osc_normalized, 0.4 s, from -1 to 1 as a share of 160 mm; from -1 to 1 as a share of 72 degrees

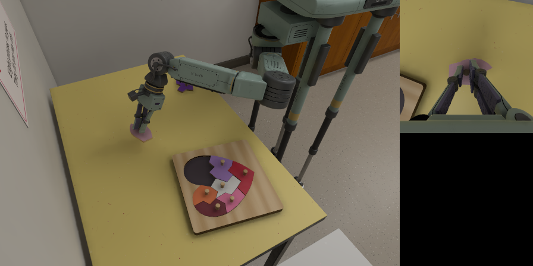R 779 117 90, 42 13 -90, 29 -96 0, 13. Base. Camera 847 837 794, -26 -64 -73, -93 36 2

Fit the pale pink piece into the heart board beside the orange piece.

[-0.343, 0.565, -0.001, 0.002, 0.000, 0.121, 1.00, 0.000, 0.000, 0.000]
